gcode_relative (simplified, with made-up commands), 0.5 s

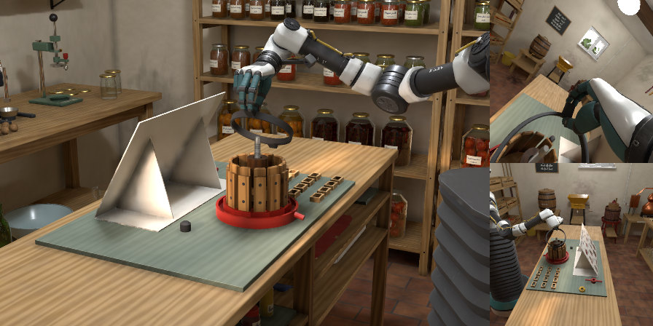R 500 -430 296, 26 46 -85, 43 73 53, 28, tips 14 24 124, 23 67 125, 6 67 124, -10 43 56, -22 42 51. Base. Camera 630 1142 639, -7 -95 -29, -100 7 0

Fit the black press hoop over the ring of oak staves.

G91 G1 X9.1 Y15.9 Z-45.0 A-6.6 B4.1 C-1.0 S13.2
